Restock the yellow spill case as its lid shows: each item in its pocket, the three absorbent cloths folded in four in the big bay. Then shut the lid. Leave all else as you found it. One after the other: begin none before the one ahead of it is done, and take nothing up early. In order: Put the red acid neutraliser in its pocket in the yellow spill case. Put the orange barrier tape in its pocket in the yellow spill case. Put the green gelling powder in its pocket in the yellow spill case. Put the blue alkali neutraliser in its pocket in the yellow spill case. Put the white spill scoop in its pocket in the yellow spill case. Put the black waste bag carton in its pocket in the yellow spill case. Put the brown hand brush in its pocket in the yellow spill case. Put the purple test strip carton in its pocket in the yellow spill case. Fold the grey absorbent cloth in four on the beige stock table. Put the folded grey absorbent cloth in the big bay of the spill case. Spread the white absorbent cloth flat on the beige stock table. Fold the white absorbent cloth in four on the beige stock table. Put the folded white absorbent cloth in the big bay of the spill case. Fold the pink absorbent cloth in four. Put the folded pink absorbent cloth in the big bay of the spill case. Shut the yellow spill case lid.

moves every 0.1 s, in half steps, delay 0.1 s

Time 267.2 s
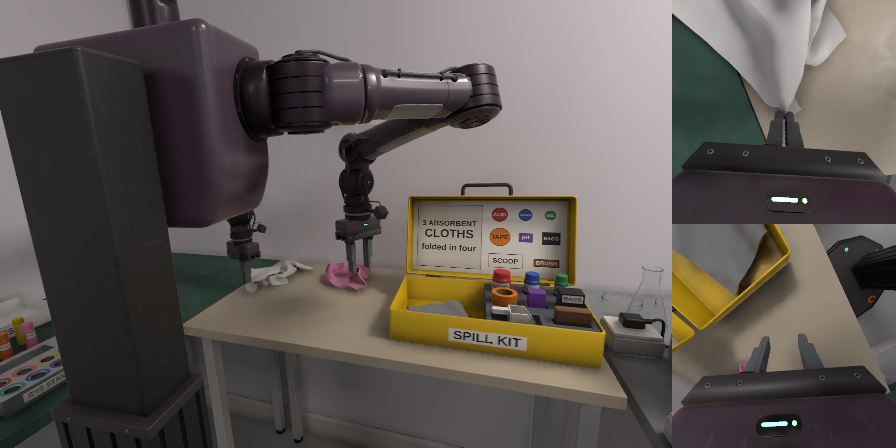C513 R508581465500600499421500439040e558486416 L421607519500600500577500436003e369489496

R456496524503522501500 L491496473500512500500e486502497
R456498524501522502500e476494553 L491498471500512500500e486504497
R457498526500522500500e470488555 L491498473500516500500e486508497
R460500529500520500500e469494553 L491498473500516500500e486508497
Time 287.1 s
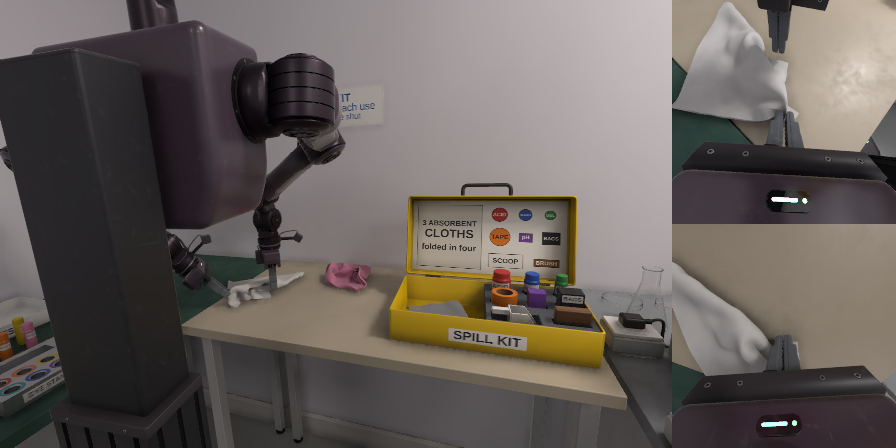C513 R444610510500600500525500403001e490501466 L414607495563574523534500406003e319501466

R485500484
R484502483
R485504484
R492510490
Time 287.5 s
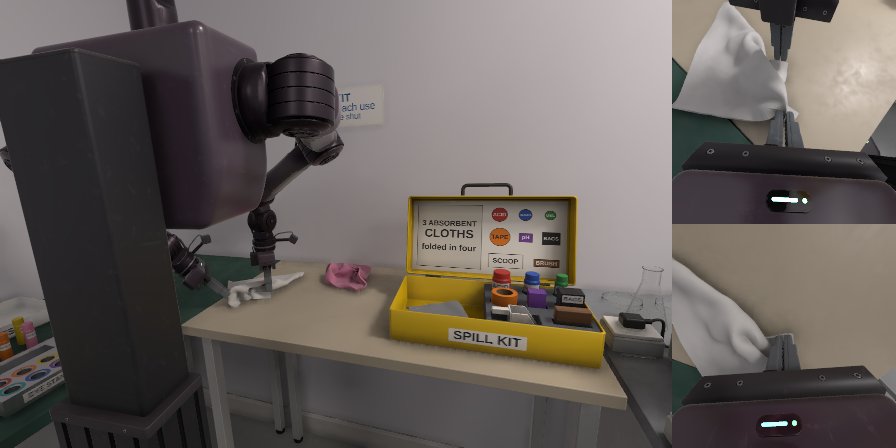C513 R441610507500600500525500403001e489502466 L414607495563574523534500406003e319501466

R498516494
R501514497502498499500
R501510497
R501504497500500500500
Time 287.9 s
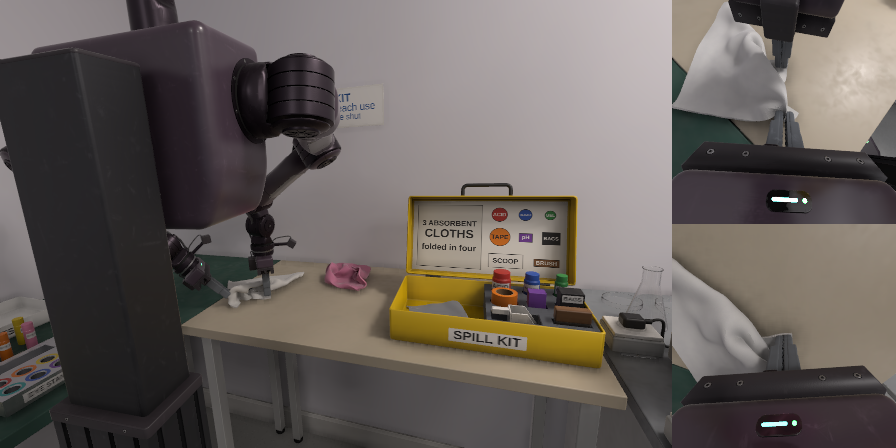C513 R440614507500600500526500403001e488504465 L414607495563574523534500406003e319501466

hold
hold
R503498497
R508500493500504500500
R515502488500506500500
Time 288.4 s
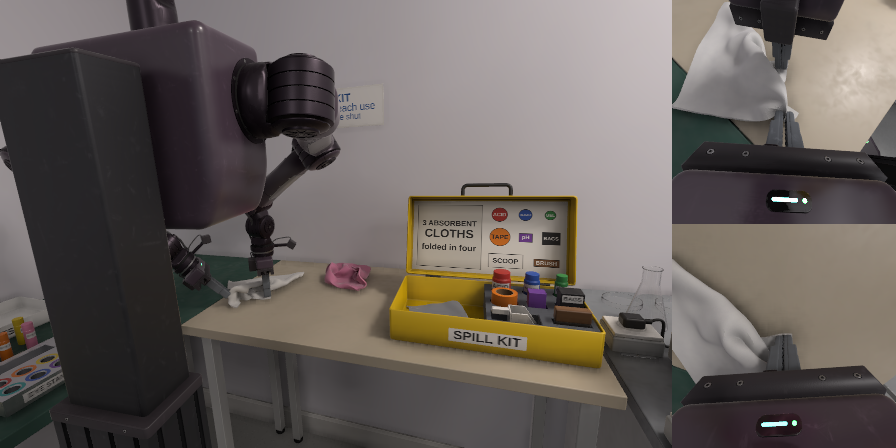C513 R440614507500600500525500403001e487504465 L414607495563574523534500406003e319501466

R520502481500508500500
R524502480500510500500
R526502479500510500500
R526502479500512500500
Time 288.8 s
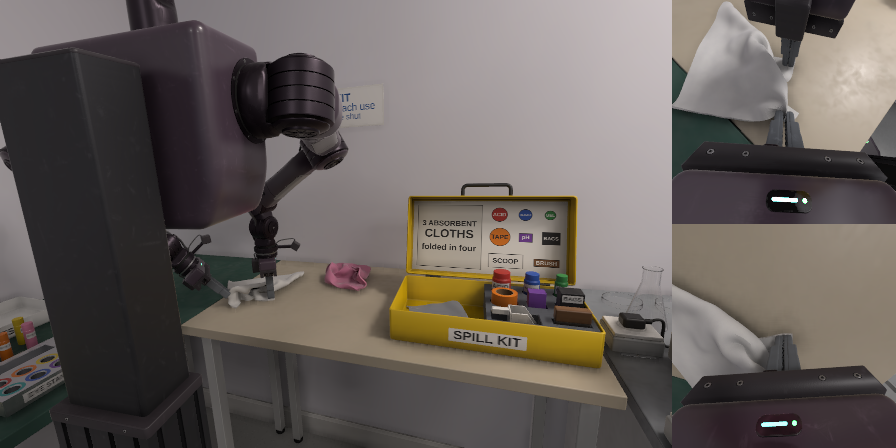C513 R444615504500600500519500402001e493505465 L414607495563574523534500406003e319501466

R526502479500512500500
R525502477500510500500
R525502477500510500500
R525502477500512500500
